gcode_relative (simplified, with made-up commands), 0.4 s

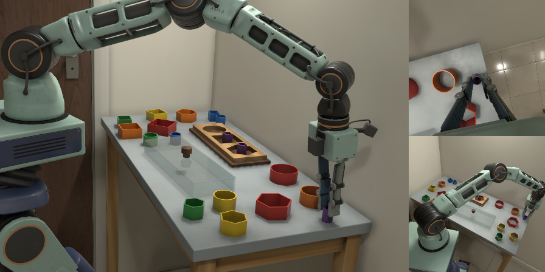R 450 -537 42, 10 -3 -99, -34 -94 0, 24. Base. Camera -462 -1088 522, 65 69 -31, 74 -67 6

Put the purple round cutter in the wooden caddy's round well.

G91 G1 X4.3 Y11.3 Z32.1 A0.0 B0.0 C0.0 S20.7
